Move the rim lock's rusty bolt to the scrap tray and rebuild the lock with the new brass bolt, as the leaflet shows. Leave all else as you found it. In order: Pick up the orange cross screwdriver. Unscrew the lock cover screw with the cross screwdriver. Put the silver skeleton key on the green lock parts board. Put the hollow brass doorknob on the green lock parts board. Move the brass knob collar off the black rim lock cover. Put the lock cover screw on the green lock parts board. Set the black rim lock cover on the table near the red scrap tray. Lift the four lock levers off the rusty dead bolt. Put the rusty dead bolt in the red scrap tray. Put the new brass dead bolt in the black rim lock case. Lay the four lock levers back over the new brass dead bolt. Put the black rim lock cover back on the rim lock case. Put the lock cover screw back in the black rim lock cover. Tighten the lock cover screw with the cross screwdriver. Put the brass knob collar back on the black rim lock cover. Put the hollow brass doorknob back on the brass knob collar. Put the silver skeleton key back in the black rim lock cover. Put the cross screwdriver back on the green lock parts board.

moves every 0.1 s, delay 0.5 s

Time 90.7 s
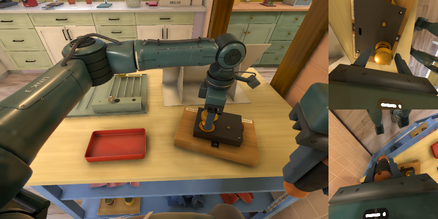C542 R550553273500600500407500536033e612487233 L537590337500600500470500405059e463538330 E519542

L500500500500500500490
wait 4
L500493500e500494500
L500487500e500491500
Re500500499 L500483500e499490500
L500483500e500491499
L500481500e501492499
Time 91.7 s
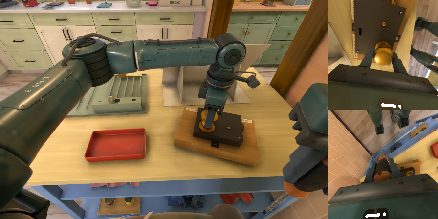C542 R550553273500600500407500536033e612487234 L537590337500600500470500405049e463538330 E519542

L500480500e500490499
L496477501e497488499
L490473505500499500500e492488500
L475480513500493500500e479492502
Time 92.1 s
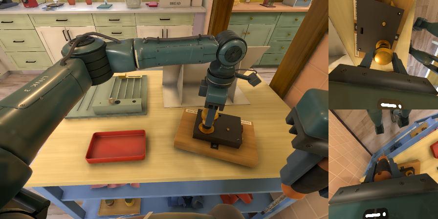C542 R550554273500600500407500536033e612488234 L537586337500600500470500404049e463534330 E519542

L461490520500487500500e466497503
L454497524500485500500e458499501
L454499525500486500500
L454500525500486500500
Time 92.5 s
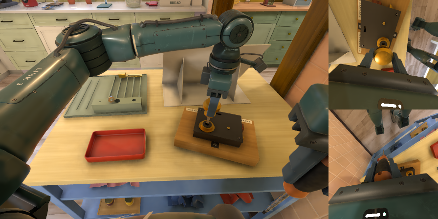C542 R550553273500600500407500536033e612487234 L536576338500600500470500404049e461529330 E519542

L455500524500486500500
L454501525500485500500
L454501526500485500500e468502493
L454501527500484500500e471499492
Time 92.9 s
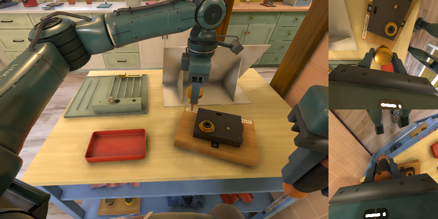C542 R550553273500600500407500536033e612487233 L519572347500600500489500401049e445529330 E519542

L455501528500484501500
L457501530500487501500
L460502531500489500500
L465510531500489500500
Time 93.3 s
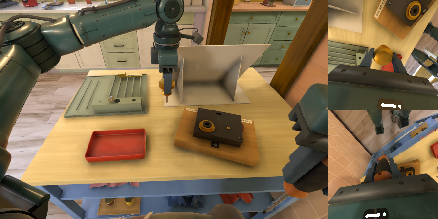C542 R550553273500600500407500536033e612487233 L499572358500600500511500401049e430530328 E519542

L472520528500490500500
L484528518
L495530507501498500500
L500524501e497507499
